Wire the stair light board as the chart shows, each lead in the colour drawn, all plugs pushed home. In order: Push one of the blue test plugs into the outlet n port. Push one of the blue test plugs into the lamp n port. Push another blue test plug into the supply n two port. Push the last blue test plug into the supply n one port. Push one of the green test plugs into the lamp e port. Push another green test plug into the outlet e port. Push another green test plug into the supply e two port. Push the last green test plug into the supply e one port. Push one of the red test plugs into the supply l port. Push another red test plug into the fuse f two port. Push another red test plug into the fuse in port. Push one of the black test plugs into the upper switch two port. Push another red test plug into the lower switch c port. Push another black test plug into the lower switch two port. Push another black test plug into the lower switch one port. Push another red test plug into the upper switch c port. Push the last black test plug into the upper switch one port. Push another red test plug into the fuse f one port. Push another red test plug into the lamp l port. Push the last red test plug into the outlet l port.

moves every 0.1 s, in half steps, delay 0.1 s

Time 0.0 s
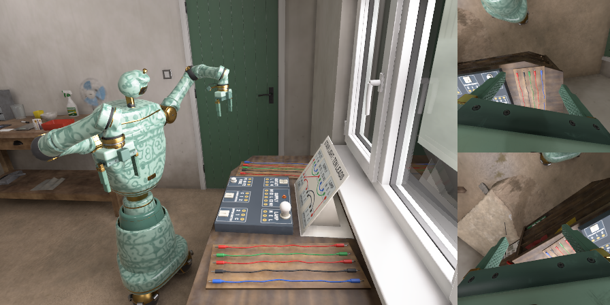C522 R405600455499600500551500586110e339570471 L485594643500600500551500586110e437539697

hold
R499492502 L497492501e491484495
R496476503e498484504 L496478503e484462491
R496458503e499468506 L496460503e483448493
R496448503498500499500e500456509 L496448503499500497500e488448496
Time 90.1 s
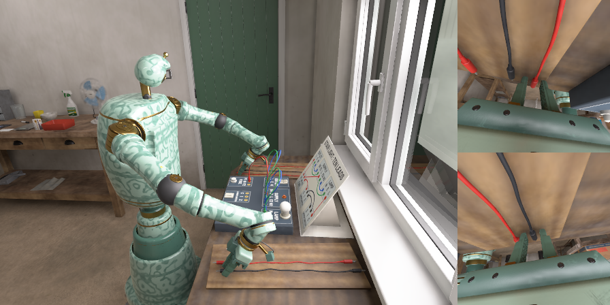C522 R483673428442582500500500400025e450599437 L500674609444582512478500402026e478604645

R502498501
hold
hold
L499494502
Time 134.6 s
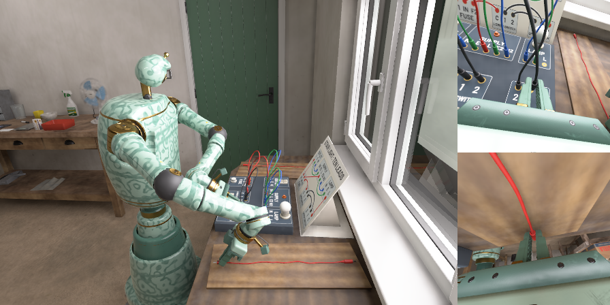C522 R480673438442582504494500400010e449592434 L501655496581557487484499401010e477601569

hold
L504504500501500503500
L511512501500500504500
L509512500
L504508502
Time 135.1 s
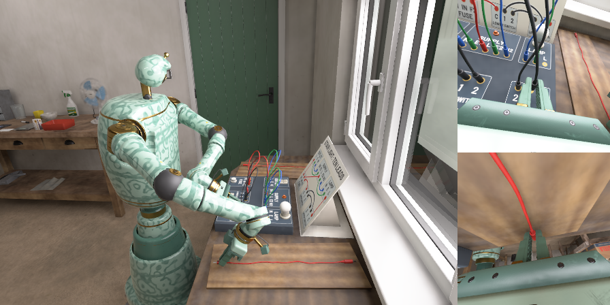C522 R480673438442582504494500400010e449592434 L503656496580558487484499401010e477601569

L500510500
L499516502502500501500
L497516501
L497510501
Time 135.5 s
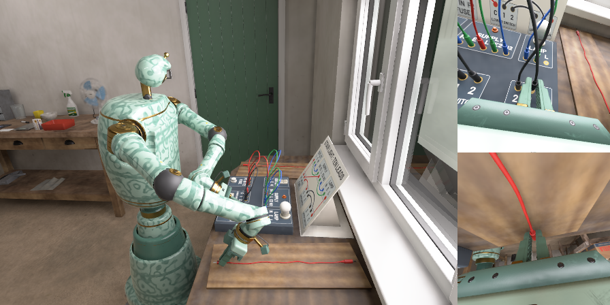C522 R480673438442582504494500400010e449592434 L503659496580558487484499401010e477602569

L497508501
hold
hold
L499516502e494516503
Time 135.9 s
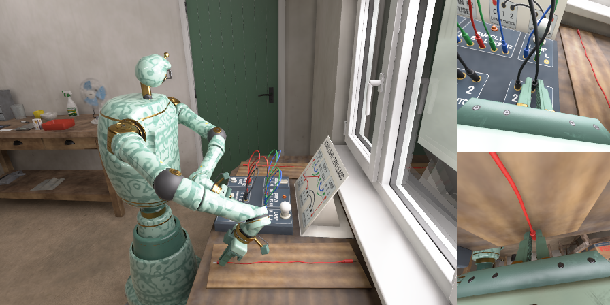C522 R480673438442582504494500400010e449592434 L503660495580558487484500401010e476602569

L499528502e487530507
L499526502e488526505
L499524502
L499518502
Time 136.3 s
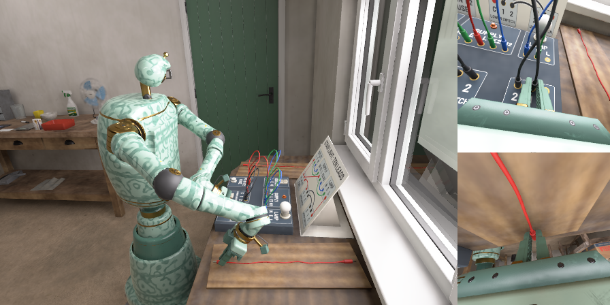C522 R480673438443582504494500400010e449592434 L503662495581557487484500401011e474606569

hold
hold
R498472499e491474486 L499508502
R493438501e481452472 L499502502500500504510
R480408503500500496500e464434453 L499500502500500504508
